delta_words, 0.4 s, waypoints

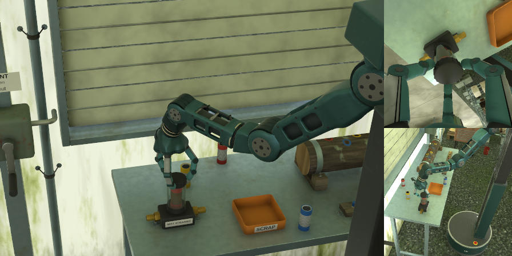R -18 1099 1473, 14 98 -15, 69 -21 -69, 56, tips 0 -37 151, 32 18 152, -30 18 152. Base. Camera 1254, 1 53 85, 100 -2 0

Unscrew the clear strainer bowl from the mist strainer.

R right 1 down 1 cw 36 open 9t500495501i503503500m495503500 B500500500
